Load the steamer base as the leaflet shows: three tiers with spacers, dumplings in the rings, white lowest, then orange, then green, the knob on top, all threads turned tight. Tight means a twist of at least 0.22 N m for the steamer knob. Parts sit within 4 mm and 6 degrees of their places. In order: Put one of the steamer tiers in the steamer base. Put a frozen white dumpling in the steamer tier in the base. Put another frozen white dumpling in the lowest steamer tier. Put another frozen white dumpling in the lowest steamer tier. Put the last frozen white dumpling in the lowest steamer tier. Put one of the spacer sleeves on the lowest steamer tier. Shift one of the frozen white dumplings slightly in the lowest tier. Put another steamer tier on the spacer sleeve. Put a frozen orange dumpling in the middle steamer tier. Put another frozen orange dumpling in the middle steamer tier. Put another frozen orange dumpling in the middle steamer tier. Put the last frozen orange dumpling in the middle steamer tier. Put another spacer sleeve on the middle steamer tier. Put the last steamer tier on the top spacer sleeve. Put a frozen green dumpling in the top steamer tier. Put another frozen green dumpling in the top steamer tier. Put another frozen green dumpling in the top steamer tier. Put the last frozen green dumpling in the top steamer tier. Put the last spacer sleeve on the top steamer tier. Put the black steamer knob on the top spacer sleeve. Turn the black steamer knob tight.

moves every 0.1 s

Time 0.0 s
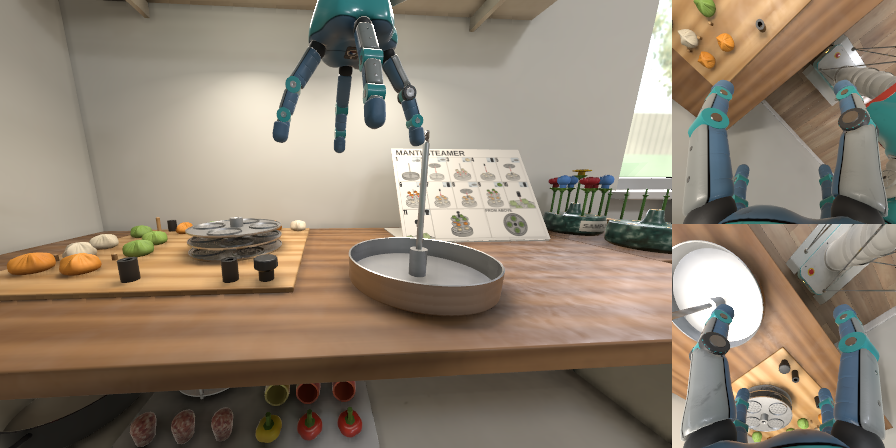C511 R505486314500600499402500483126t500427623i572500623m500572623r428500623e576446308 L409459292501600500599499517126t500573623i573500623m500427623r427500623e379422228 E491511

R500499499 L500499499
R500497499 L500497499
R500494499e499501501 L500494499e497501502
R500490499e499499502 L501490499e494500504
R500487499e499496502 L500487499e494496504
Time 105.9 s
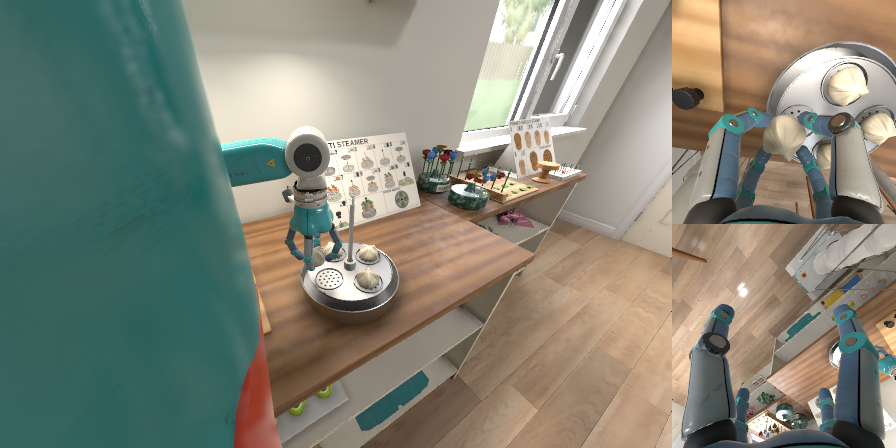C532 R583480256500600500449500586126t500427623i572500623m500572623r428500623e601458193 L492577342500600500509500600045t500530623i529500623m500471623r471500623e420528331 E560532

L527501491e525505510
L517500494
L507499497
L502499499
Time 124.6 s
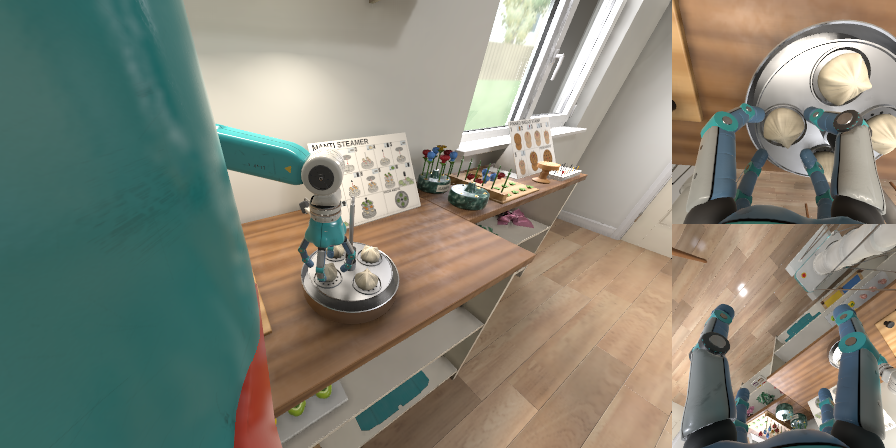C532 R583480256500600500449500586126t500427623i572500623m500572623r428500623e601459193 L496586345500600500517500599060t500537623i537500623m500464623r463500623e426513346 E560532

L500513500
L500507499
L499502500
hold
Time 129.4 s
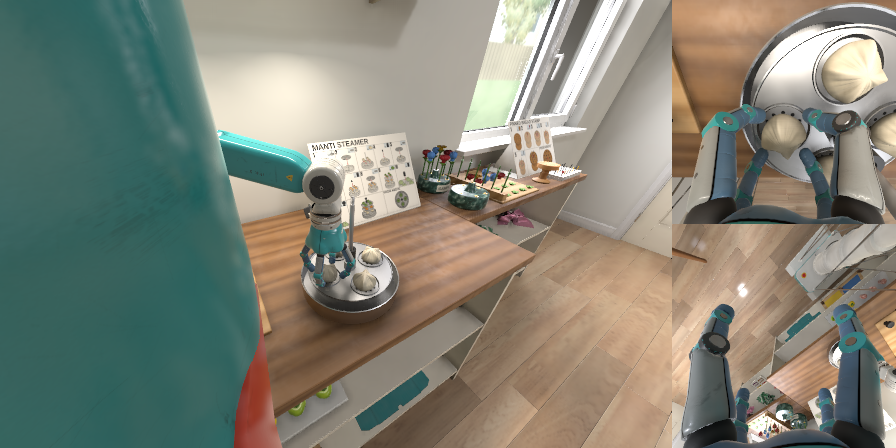C532 R583480256500600500449500586126t500427623i572500623m500572623r428500623e601459193 L496589345500600500527500596059t500536623i536500623m500464623r464500623e427514346 E560532

hold
L500496499
L500483499
L497470500500499500500
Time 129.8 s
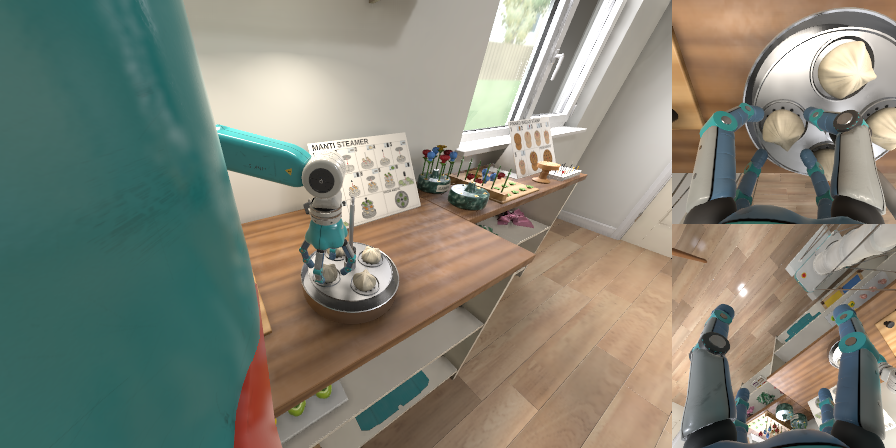C532 R583480256500600500449500586126t500427623i572500623m500572623r428500623e601459193 L496584345500600500527500596060t500537623i537500623m500463623r463500623e426513347 E560532

L487469503500494500500
L476475505500488500500
L469484507500484500500
L467492507500482500500
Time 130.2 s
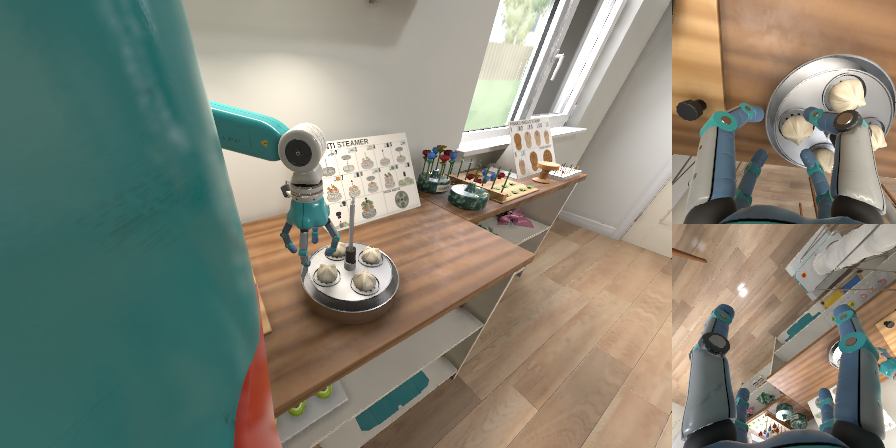C532 R583480256500600500449500586126t500427623i572500623m500572623r428500623e601459193 L486576347500600501509500600060t500537623i537500623m500463623r463500623e418502347 E560532

L465496508499482500500
L465496508500482500500
L465496507500482500500
L466496505500482500500
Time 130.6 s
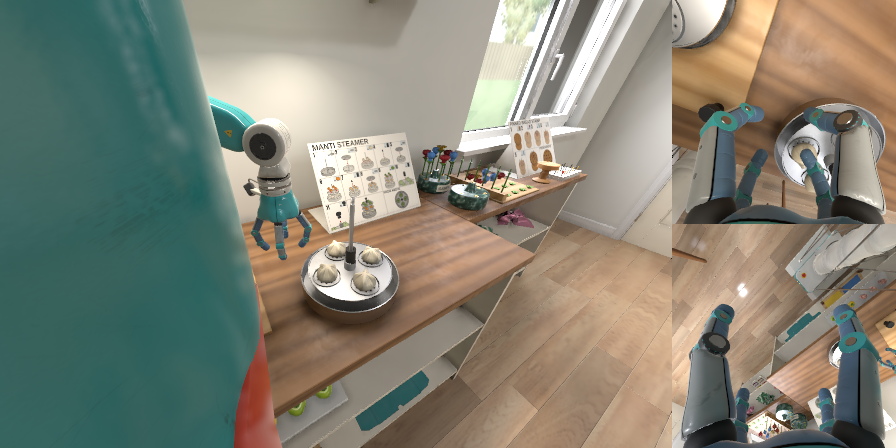C532 R583480256499600500449500586126t500427623i572500623m500572623r428500623e601459193 L471574351500600500481500598060t500537623i537500623m500463623r463500623e407492344 E560532

L466497504500482500500
L465497503500482500500
L466496502500482500500
L466496500500482500500
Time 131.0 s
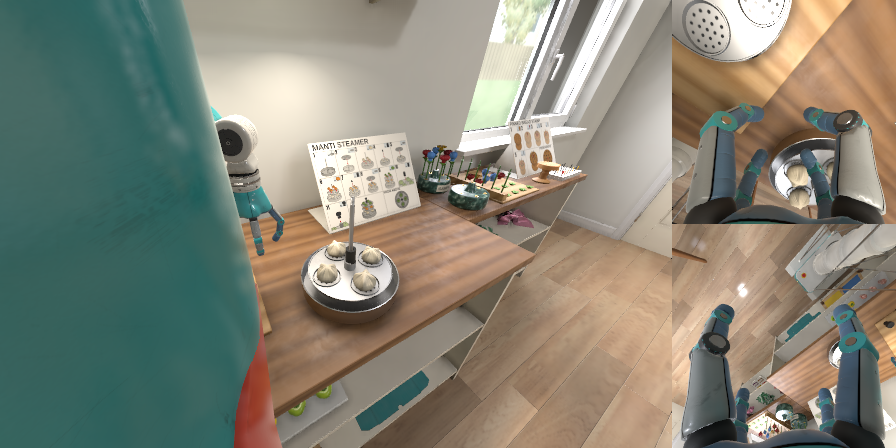C532 R583480256499600500449500586126t500427623i572500623m500572623r428500623e601459193 L456573352500600500455500589060t500537623i537500623m500463623r463500623e397482338 E560532

L465496498500482500500e479484480
L465496497500482501500e480490478
L466496496500482501500e474504467
L466497494500482500500e471514457
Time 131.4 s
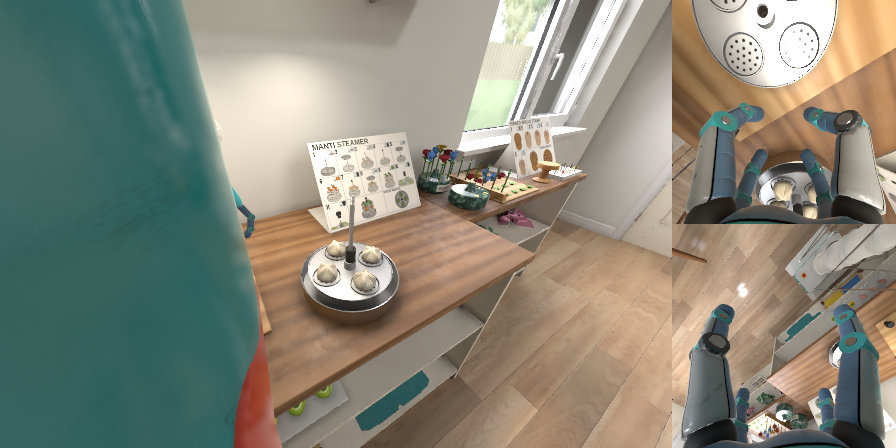C532 R583480256499600499449500586126t500427623i572500623m500572623r428500623e601458193 L441571350500600500433500574060t500537623i537500623m500463623r463500623e387479326 E560532

L465497493500482500500e474518453
L466497494500482500500e479519453
L467500495501482500500e485523453
L468503496501482501500e490526455
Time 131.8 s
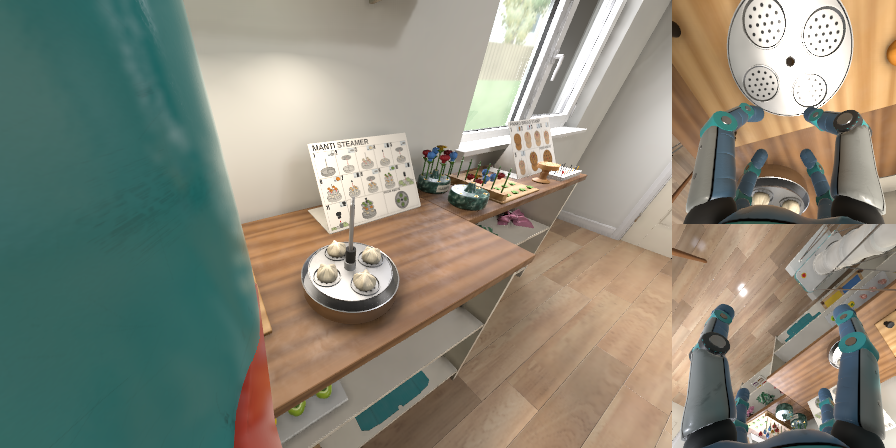C532 R583481256500600500449500586126t500427623i572500623m500572623r428500623e601459193 L426572348500600500415500553060t500537623i537500623m500463623r463500623e378487306 E560532

L470508496500482501500e496529459
L471512498500482500500e501532462
L473515499500483500500e506534467
L477516500500485500500e510533473
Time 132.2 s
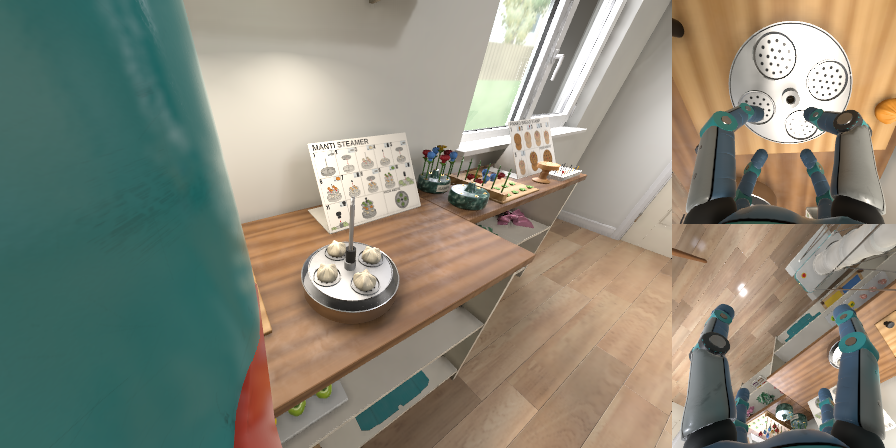C532 R583480256500600500449500586126t500427623i572500623m500572623r428500623e602459193 L414577347500600500404500529060t500537623i537500623m500463623r463500623e378501289 E560532

L483514500500488500500e510526481
L488510500500491501500e507517488
L493505500500495501500e504509495
L497501501
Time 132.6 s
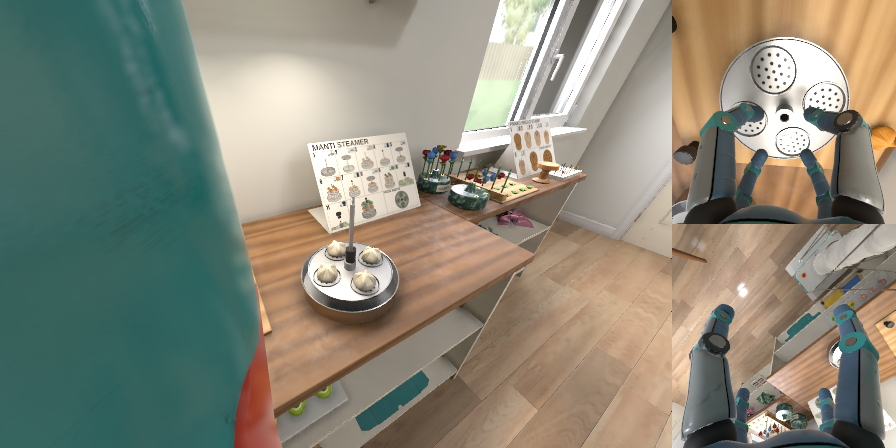C532 R583481256500600500449500586126t500427623i572500623m500572623r428500623e601459193 L410581347500600500402500518060t500537623i537500623m500463623r463500623e381509283 E560532

L499500500
hold
hold
hold
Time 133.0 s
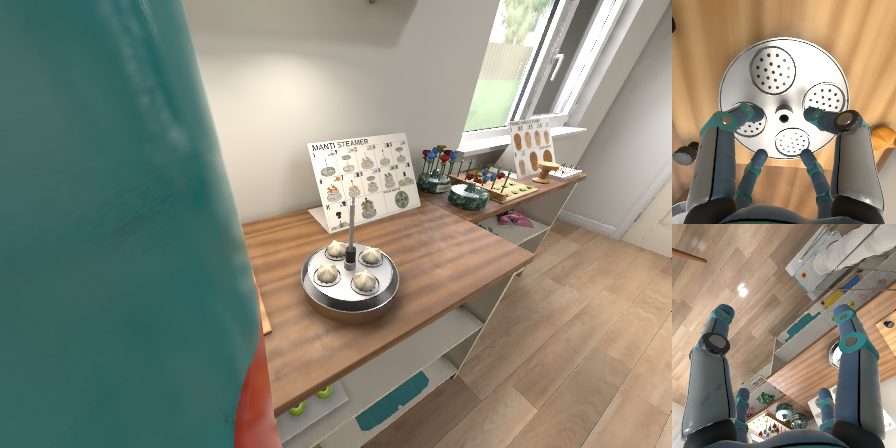C532 R583480256500600500449500586126t500427623i572500623m500572623r428500623e601459193 L410582347500600500402500518060t500537623i537500623m500463623r463500623e381509283 E560532

L500508500t500495500i495500500m500505500r505500500
L500517500501499500500
L500521501i495500500
L500520500t500496500i494500500m500505500r504500500
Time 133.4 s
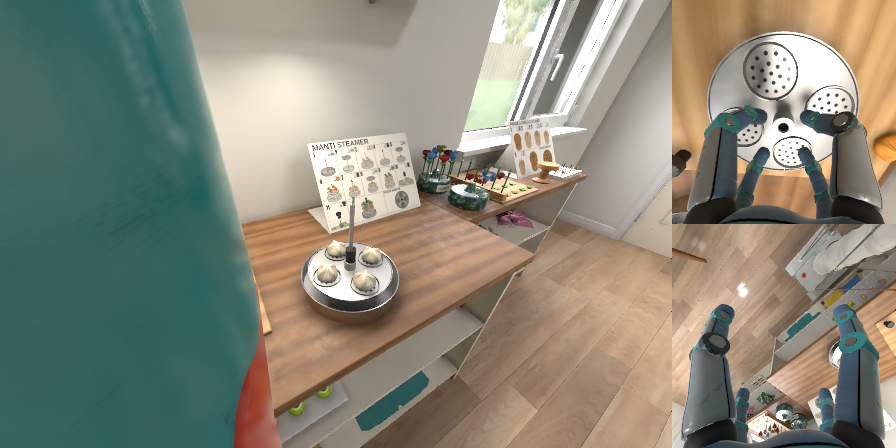C532 R583480256500600500449500586126t500427623i572500623m500572623r428500623e601459193 L410589347500600500401500517051t500532623i532500623m500468623r468500623e383512283 E560532

L500517500t500498500i496500499m500503500
L500515500t500491497i486500495m500513496r513500496
L499509500t500498500i496500499m500503500r503500500
Lt500491497i486500495m500514495r513500495
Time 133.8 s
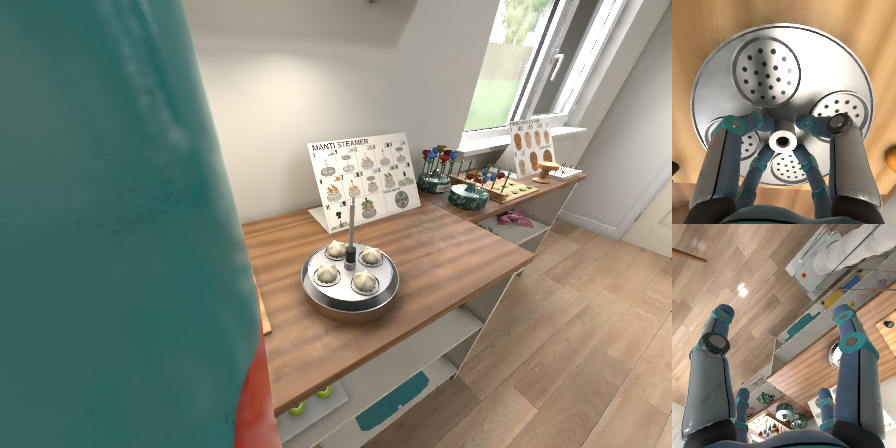C532 R583480256500600500449500586126t500427623i572500623m500572623r428500623e601459193 L409595347500600500401500517037t500526622i524500621m500475622r475500621e385515284 E560532

Lt500503502i505500502m500496502r496500502
hold
Lt500504502i507500503m500495503r495500503
Lt500496500m500502501r502500501
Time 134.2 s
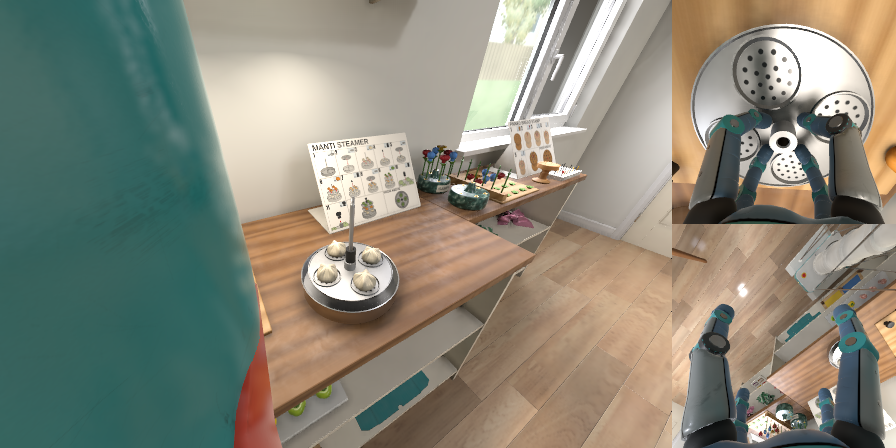C532 R583480256500600500449500586126t500427623i572500623m500572623r428500623e601459193 L410595347500600500401500517041t500528623i527500623m500474623r473500623e385515284 E560532

Lt500495500
Lt500495500m500505500r505500500
Lt500496500m500505500r505500500
Lt500495500m500505500r505500500
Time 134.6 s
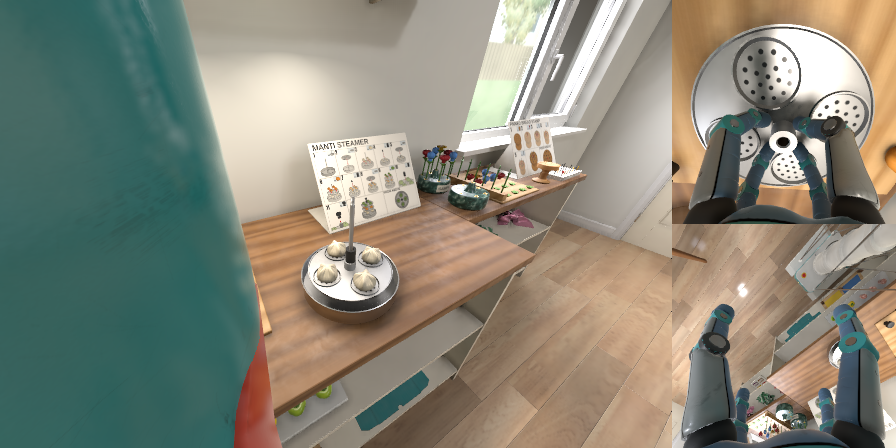C532 R583480256500600500449500586126t500427623i572500623m500572623r428500623e601459193 L410595347500600500401500517029t500521623i528500623m500479623r479500623e385515284 E560532

Lt500495500m500505500r505500500
Lt500495500m500505500r505500500
Lt500501500m500501500r505500500
Lt500498499i498500499m500503499r502500499
Lt500493497i490500497m500510495r509500496
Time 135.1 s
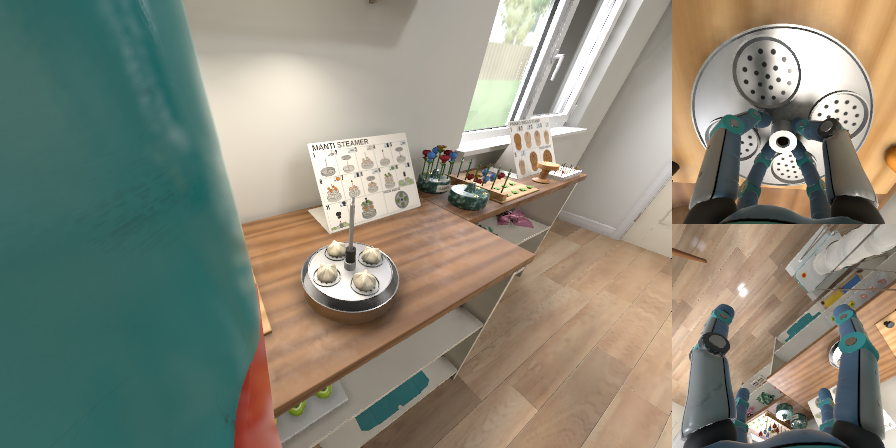C532 R583481256500600500449500586126t500427623i572500623m500572623r428500623e601459193 L410594347500600501401500517025t500520623i528500623m500481624r482500624e385515284 E560532

Lt500488495i483500494m500517492r515500492
L500499499i487500495m500515492r513500493
L500490499i492500497m500514493r512500494
L500477499i494500497
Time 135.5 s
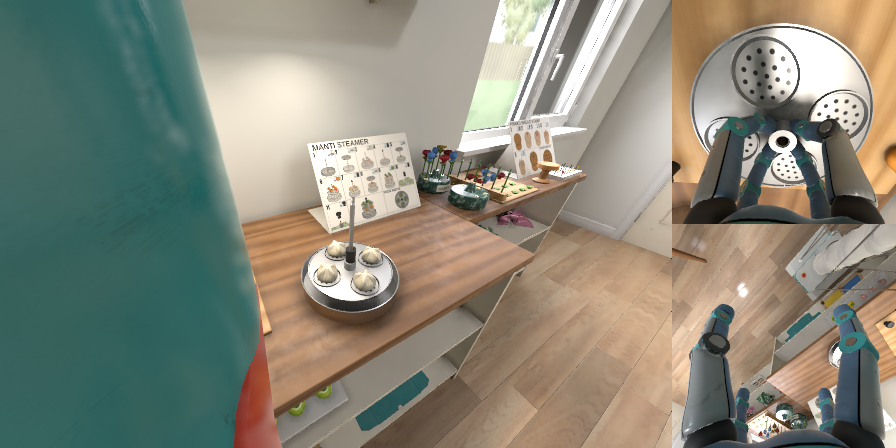C532 R583480256500600500449500586126t500427623i572500623m500572623r428500623e601459193 L410593347500600500401500517022t500518623i521500621m500483623r484500622e385515283 E560532

L500468501500501500500i492500497m500515493r512500494
L501464501
L508465502500504499500t500488494i490500496m500517492r514500493e495491502
L518467505500510500500t500487493i488500495m500518490r516500491e500500507
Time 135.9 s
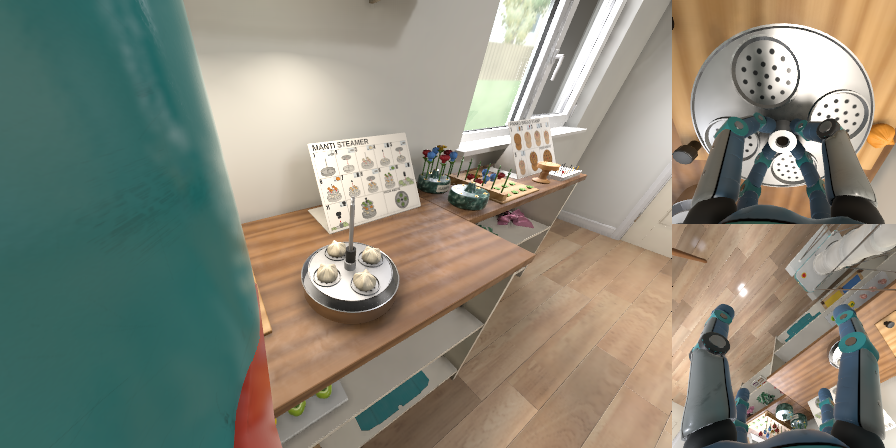C532 R583480256500600500449500586126t500427623i572500623m500572623r428500623e602458193 L411579347500600501402500520021t500518623i521500621m500483623r484500622e381509283 E560532

L526471509500515500500t500486493m500519490r517500491e502501516
L530474511500517500500
L532476511500518500500i488500494
L533477510500518500500
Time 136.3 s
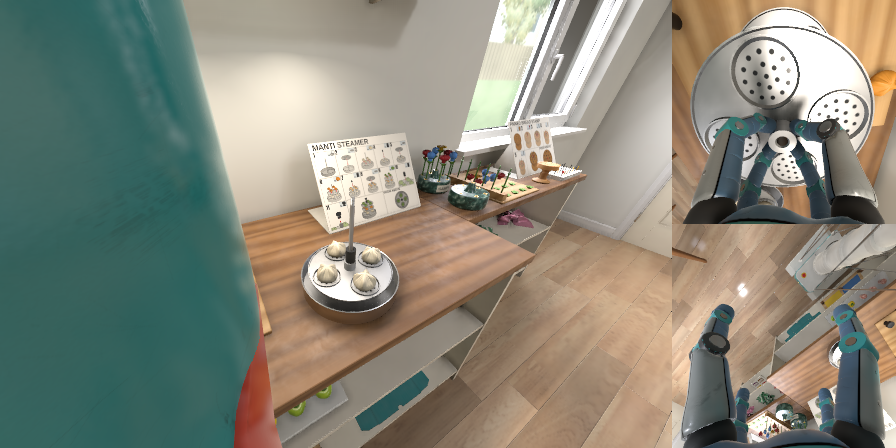C532 R583481256500600500449500586126t500427623i572500623m500572623r428500623e601459193 L423569352500600501410500543021t500518623i520500621m500483623r484500622e382509292 E560532

L533477510500518500500
L532477510500518500500
L532477509499518500500
L533477508499518500500e509490536
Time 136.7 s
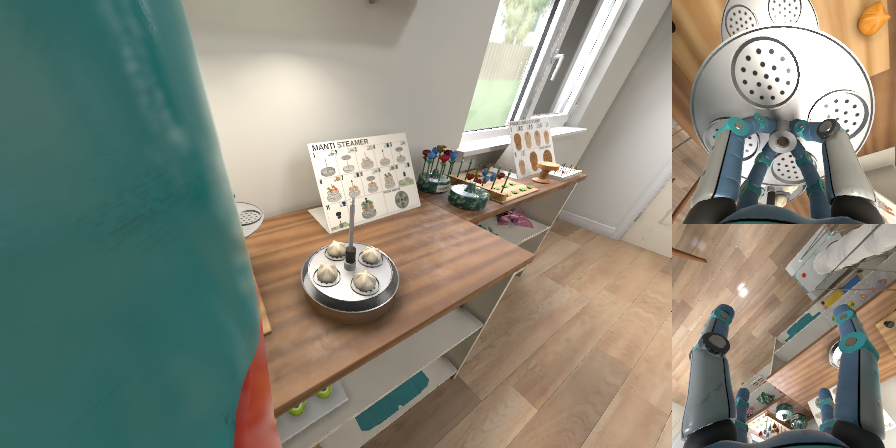C532 R583481256500600500449500586126t500427623i572500623m500572623r428500623e601459193 L438559356500600500425500566021t500518623i520500621m500483623r484500622e385506307 E560532

L533477508500518500500e510486537
L533477508500518500500e513487536
L533477508500518499500e516490534
L533477507500517499500
